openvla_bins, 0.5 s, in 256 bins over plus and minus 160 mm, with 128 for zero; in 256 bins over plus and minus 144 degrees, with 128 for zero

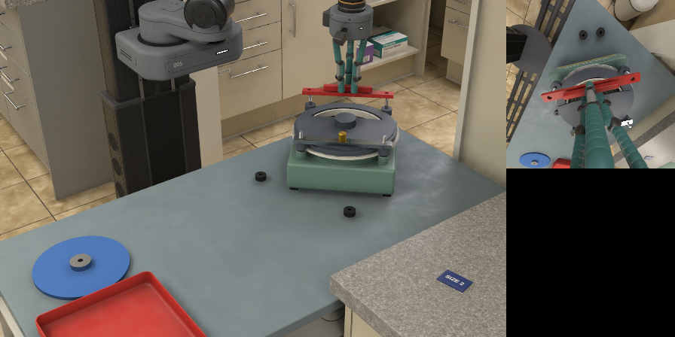R 233 -203 1848, 2 85 53, 94 -20 28, 20. Base. Camera 993, -3 -85 -53

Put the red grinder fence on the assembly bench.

66 145 77 128 131 130 27 128 128 128
